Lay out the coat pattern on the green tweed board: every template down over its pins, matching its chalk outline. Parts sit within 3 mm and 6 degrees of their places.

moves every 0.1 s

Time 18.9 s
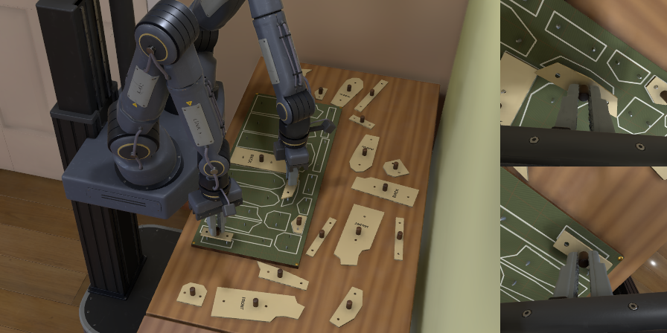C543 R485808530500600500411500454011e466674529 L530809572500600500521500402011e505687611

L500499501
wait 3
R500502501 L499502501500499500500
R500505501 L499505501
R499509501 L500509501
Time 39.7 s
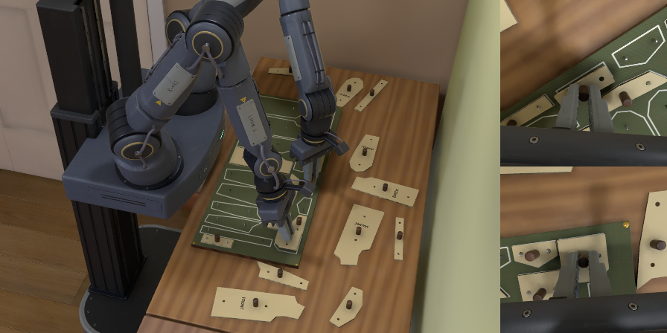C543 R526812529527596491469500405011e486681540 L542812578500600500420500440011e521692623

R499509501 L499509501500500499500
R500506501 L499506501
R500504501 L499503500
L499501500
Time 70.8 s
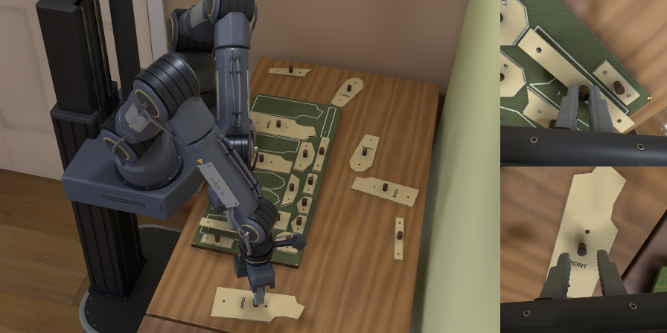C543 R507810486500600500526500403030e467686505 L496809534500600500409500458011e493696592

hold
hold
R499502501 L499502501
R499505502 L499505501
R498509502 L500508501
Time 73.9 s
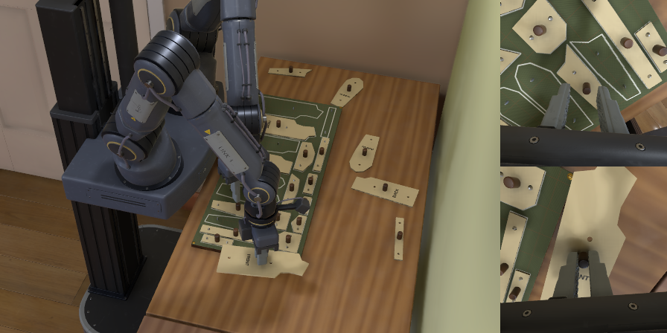C543 R510804509500600499525499403011e467680514 L501802555500600500414500449030e495686604

R509500571501502500500 L514492566500491500500
R509500572 L513493566500491500500
R509499572501501500500 L512493566501491500500
R509499570500501500500 L511493565501491500500
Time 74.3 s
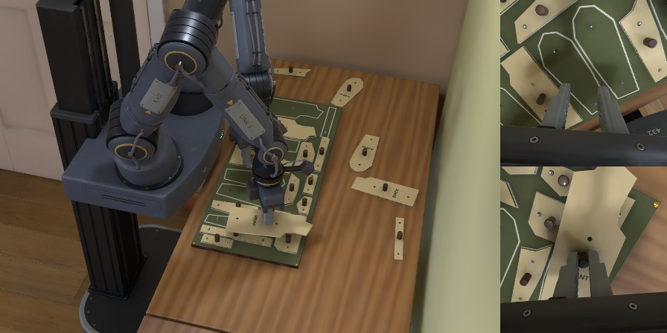C543 R514805539500600500523500403011e475678526 L507799582500600500421500438030e496677622

R509499571500502500500 L510492566501491500500
R509499571 L509492566500492500500
R510499572501501500500 L508493568500491500500
R509500570501501500500 L507493567501491500500
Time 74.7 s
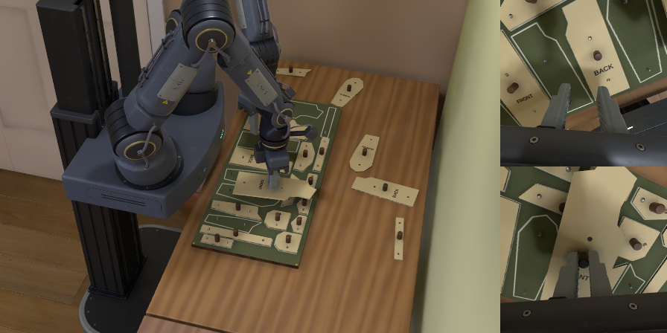C543 R518805568500600499521499402011e483678544 L510797610499600499430499429030e494671644

R509500569501502500500 L506493566501491500500
R509499569 L506492566501492499500
R509499569 L505492566501491499500
R509499570501501499500 L504492568501491500500
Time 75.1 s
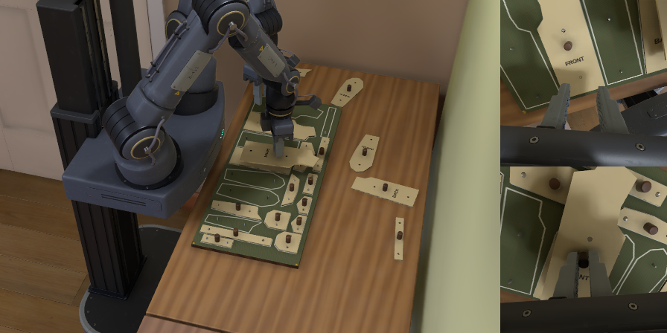C543 R522805597500600499519500402011e489682562 L512794638500600499440499420030e485670667

R509499571500502499500 L504493569501491500500
R509499569 L503493568501492500500
R509500570501501500500 L502492569501491500500
R508501567501501500500 L501491568502491500500
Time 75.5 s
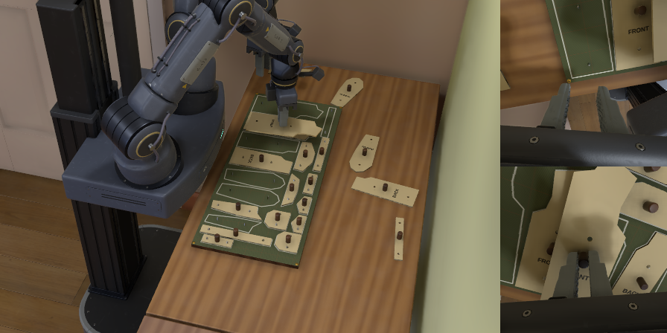C543 R526805626500600499517499401011e491689581 L513791665499600498450498413030e468672682

R509502567501502500500 L500491569502491499500
R508503563 L500492569502491499500e481503505
R507505553 L499492568501492500500e492501502
R505506540 L498493561501493501500
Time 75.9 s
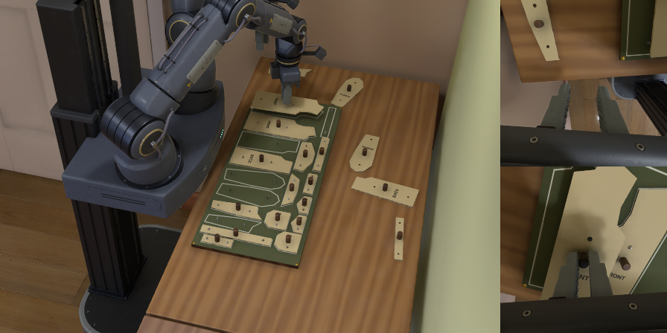C543 R529807650500600499515499401011e492701597 L513788693500600499461499408030e458674685

R503506524 L498494548501494500500
R501503511 L499495531502496500500
R500502503 L499496518
L499498508501499500500
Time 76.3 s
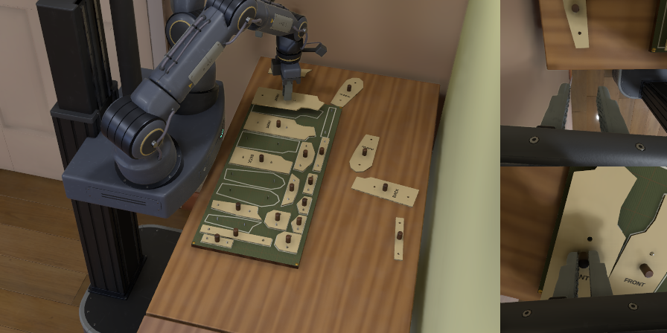C543 R530809655500600500515500401011e493706602 L512787704500600500465500406030e460673684

hold
hold
L500498500
hold
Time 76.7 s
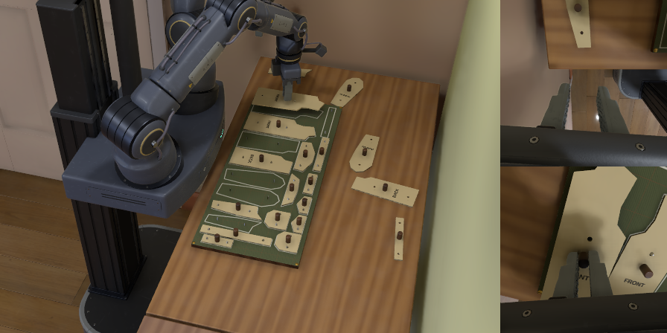C543 R530809655500600500515500401011e493706601 L512787705500600500466500406030e461673683

R499499500500501500500
hold
L499499497
hold
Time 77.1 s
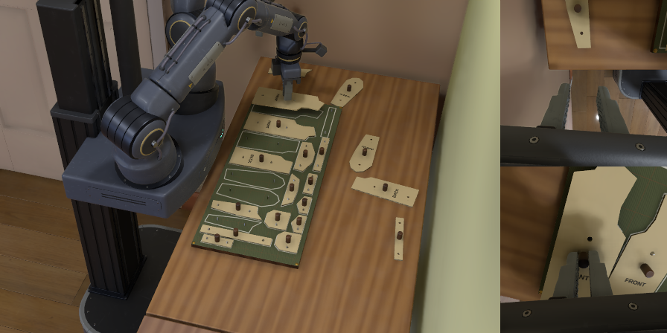C543 R530809655500600500514500401011e493706602 L512787705500600500466500406030e461673683

L498499498
L498499499
R499499499
hold
R499501499
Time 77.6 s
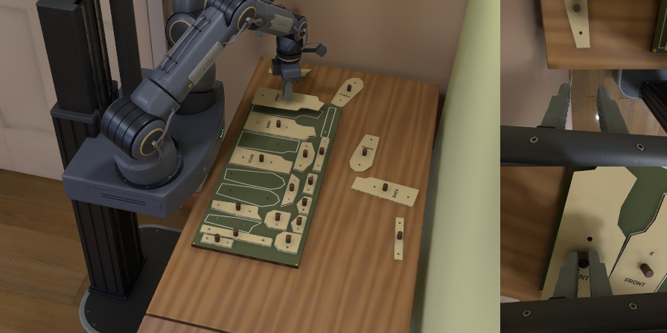C543 R530809655500600500515500401011e493706602 L512787704500600500466500406030e460673684

R499504499500500499500
R498508499
R498510499
R499510499
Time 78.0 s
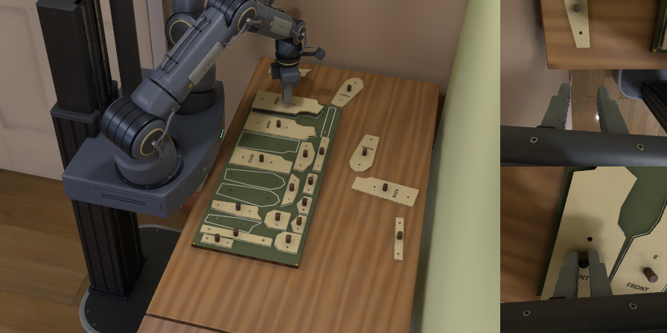C543 R529812655501600500515500401011e493707603 L512787704500600500466500406030e460673684

R499509499
R499507499
R499504500
hold
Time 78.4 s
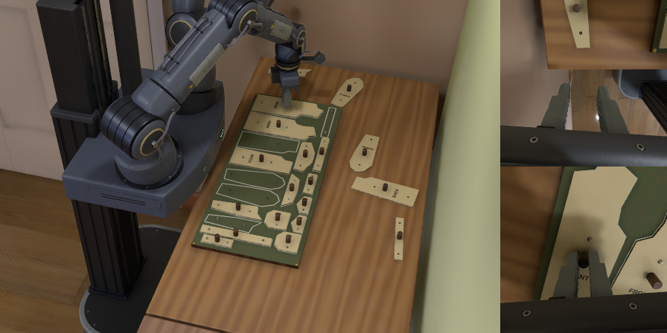C543 R529815655501600499515499401011e494709603 L512787704500600500466500406030e460673684

hold
R500500500500500500519
hold
hold
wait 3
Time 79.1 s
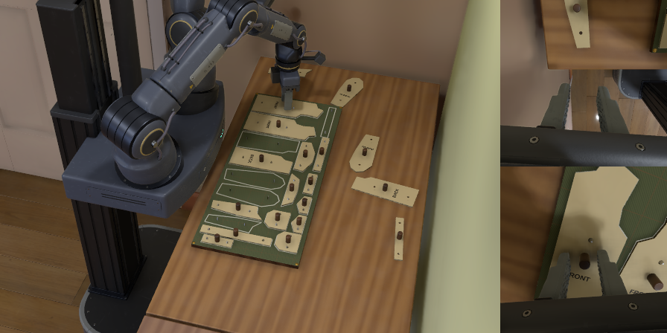C543 R529815655500600499515499401030e494709603 L512787704500600500466500406030e460673684

R498497499
R498493499
R500487498
R504481495500501499500
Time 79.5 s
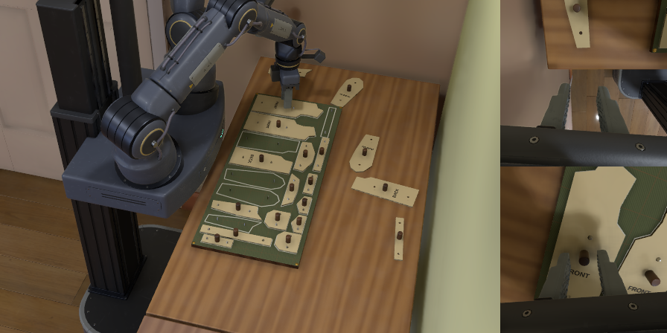C543 R529813655501600499515499401030e493707603 L512787704500600500466500406030e460673684

R509478490500504499500
R518481482500507499500
R527487473500509498500
R536492465500512497500
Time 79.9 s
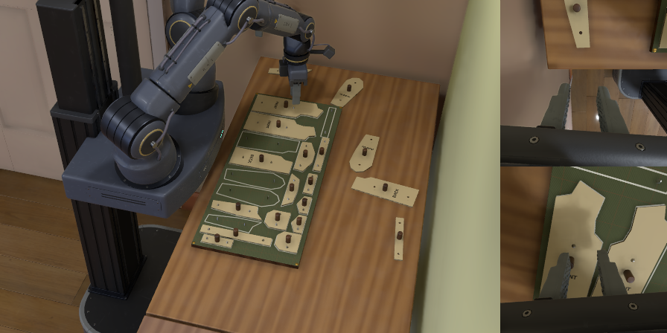C543 R537805648502600499506499400030e494703598 L512787704500600500466500406030e460673684

R539497461500513497500
R542499459500514497500
R544499458500514496500
R543499459500515496500
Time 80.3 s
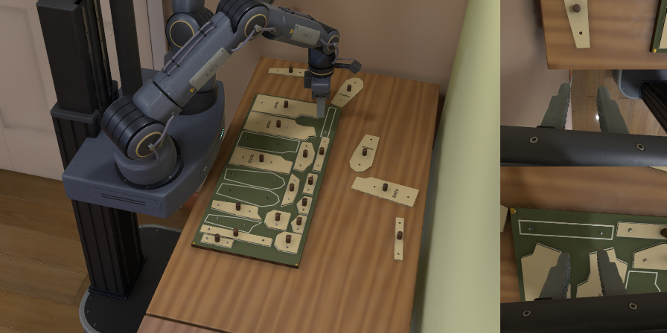C543 R554805632507600499487499401030e500703590 L512787704500600500466500406030e460673684

R542500459500515496500
R542502459499514496500
R539505461499513497500
R534507466499512497500
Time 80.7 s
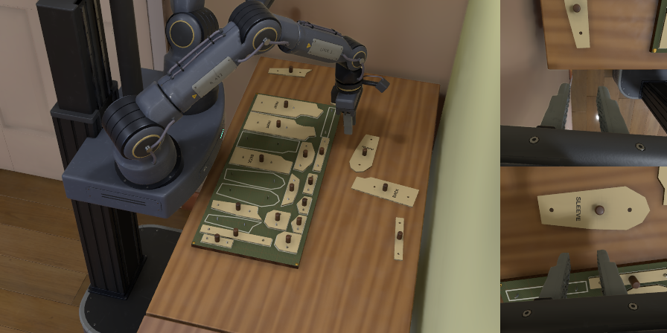C543 R572806616511599496467500406030e506708584 L512787704500600500466500406030e460673684

R526508475499509498500
R516508484499505498500
R508507491500503499500
R503504496500501499500
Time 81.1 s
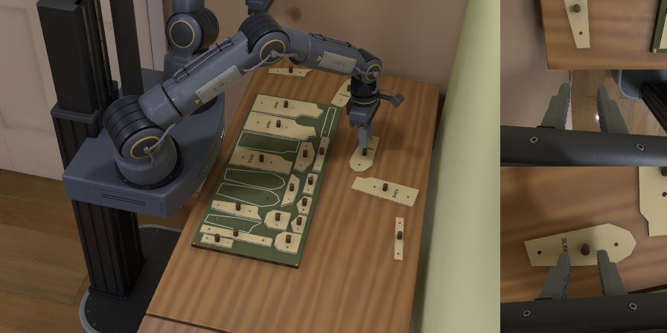C543 R580809608512599494458500409030e510713582 L512787704500600500466500406030e460673684

hold
R499500500
hold
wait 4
R498499498
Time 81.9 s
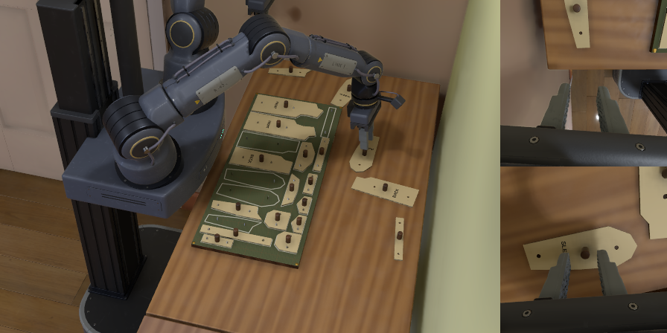C543 R580810608513599494458500409030e511714582 L512787704500600500466500406030e460673684

R498499497
hold
hold
hold
R499503500
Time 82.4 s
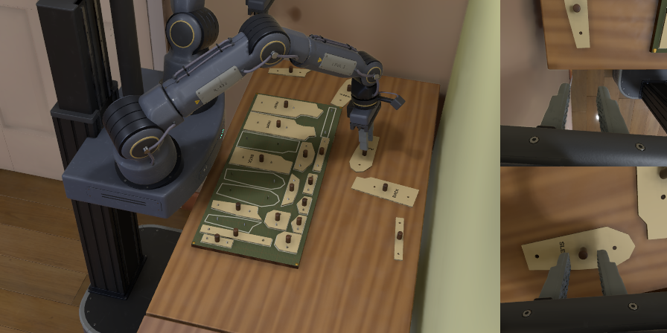C543 R580810607513599494458500409030e510713582 L512787704500600500466500406030e460673684

R499508500
R499514499
R499515499
R499513499
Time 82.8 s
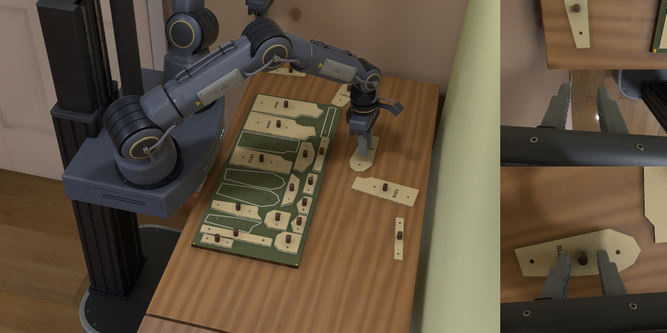C543 R580816607512599494458500409030e512716582 L512787704500600500466500406030e460673684

R499509499
hold
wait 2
R499499500500500500470
hold
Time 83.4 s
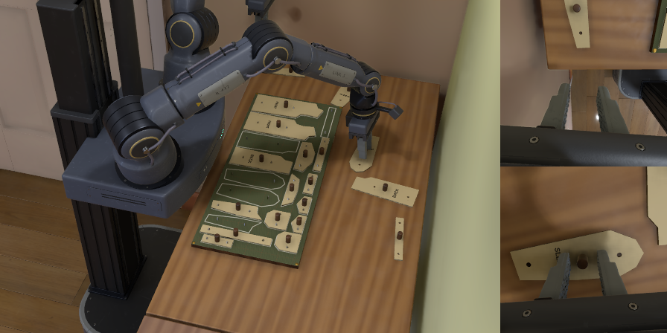C543 R580818607513599494458500409030e512718583 L512787704500600500466500406030e460673684

hold
hold
hold
hold
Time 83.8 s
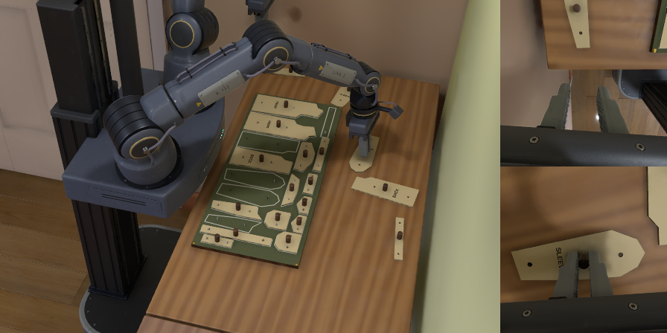C543 R580818607512599494458500409011e512718583 L512787704500600500466500406030e460673684

R498498499 L499499499
R498493499 L500499498
R498487499 L503500497
R496478498500497500500 L510501495
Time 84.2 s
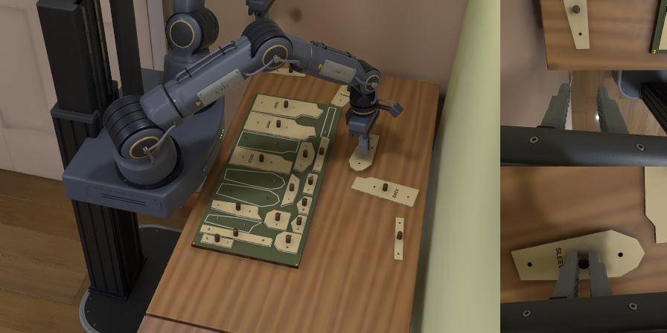C543 R580816607513599494458500409011e512716582 L513787704500600500466500406030e461673683

R490472497500494500500 L518503492500499500500
R479473493500487500500 L527504488
R469480489500479500500 L534506484500499500500
R460489485500472500500 L538506483500498499500
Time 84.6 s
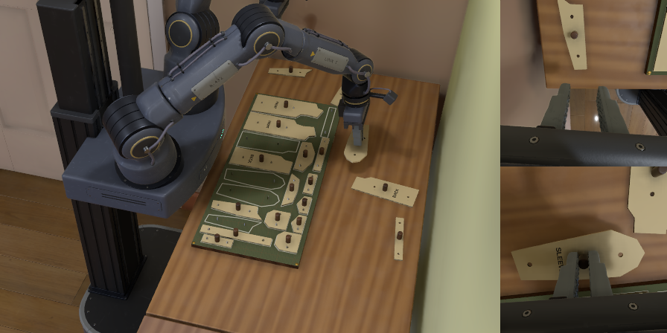C543 R572806605514599496475500403011e506703577 L524789700499600500467500406030e479671675

R452495483500468500500 L540507482
R447498482500465501500e484471465 L542508482500498499500
R447500482500464501500e486477464 L541508482
R447500482500463501500e485480464 L541507481500498500500
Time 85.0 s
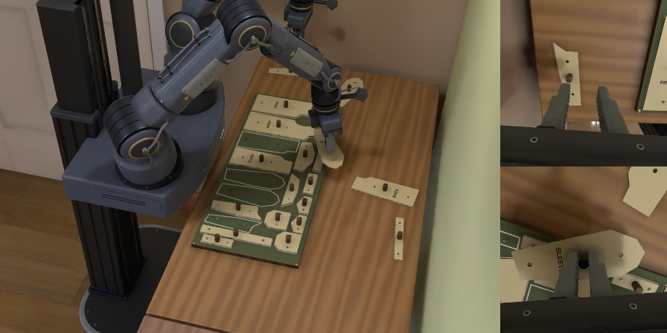C543 R552805598514599503524500403011e499691564 L541793693500600500469500405030e498674666

R446500482500464500500e485483467 L540507482
R446500482499464500500 L541507482500498499500
R447500481499464501500 L541508482
R447501481499463501500 L541512482500498499500
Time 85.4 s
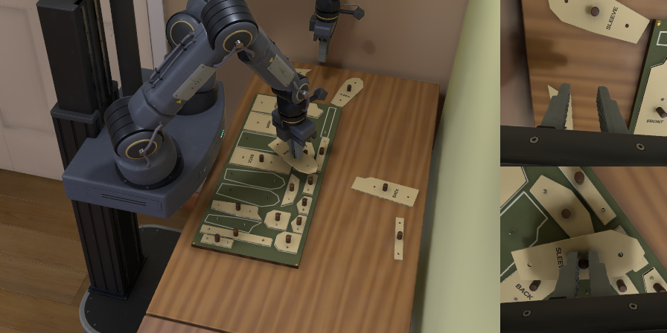C543 R530805590510599509570500428011e492684551 L559796685500600500472500404030e512680659

R450503482500465501500 L539515483
R455505485500470500500 L534520485500499500500
R462506487500475500500 L529522487500499500500
R475506492500483500500 L518521492
